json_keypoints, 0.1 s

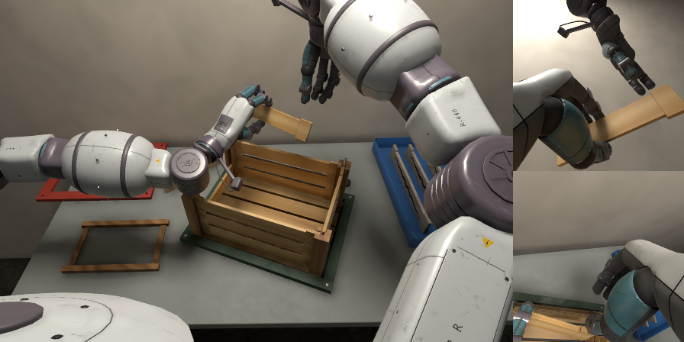R 876 -42 332, -35 11 -93, 87 -34 -36, 36, tips 21 29 153, 30 86 154, 6 86 155. L 837 76 277, 88 -20 -43, -42 10 -90, 36, tips 22 -32 153, 30 -86 155, 6 -90 153. Base. Camera 191 -175 764, 65 27 -71, 36 -93 -3
{"right": {"points": [918.0, -55.1, 444.0, 851.9, -32.7, 342.4, 900.9, -51.7, 321.9], "thumb": [21.2, 29.4, 152.8], "index": [29.6, 86.3, 154.5], "middle": [6.1, 86.2, 154.5]}, "left": {"points": [731.2, 99.7, 328.9, 825.1, 79.0, 252.0, 848.5, 73.5, 302.1], "thumb": [22.0, -32.0, 153.2], "index": [30.3, -86.3, 154.9], "middle": [5.6, -89.7, 153.4]}, "base": [0.0, 0.0, 0.000]}

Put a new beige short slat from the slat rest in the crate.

{"right": {"points": [910.6, -7.7, 436.2, 838.3, 10.8, 338.0, 888.5, -2.4, 315.0], "thumb": [21.3, 28.8, 152.8], "index": [29.5, 86.8, 154.0], "middle": [6.1, 85.7, 154.5]}, "left": {"points": [731.1, 100.3, 329.6, 828.2, 78.9, 259.4, 845.4, 74.8, 296.6], "thumb": [24.7, -47.9, 149.7], "index": [29.8, -72.4, 151.6], "middle": [5.6, -87.9, 152.9]}, "base": [0.1, 0.0, 0.000]}
